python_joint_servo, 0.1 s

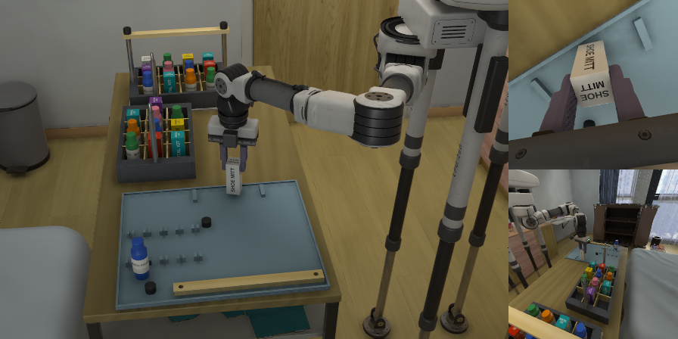R joints -69 101 92 122 -98 -82 -126, 646 55 89, 0 0 -100, -96 29 0, 33. Torso joints 629. Base. Camera 747 1297 959, -10 -81 -58, -99 12 0
arm.servo_j([-1.201, 1.756, 1.611, 2.133, -1.704, -1.439, -2.198])
arm.gripper.move(0.033)
torso.move(0.629)
base.move(0.000, 0.000, 0.000)

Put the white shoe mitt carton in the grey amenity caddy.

arm.servo_j([-1.194, 1.800, 1.554, 2.114, -1.779, -1.474, -2.181])
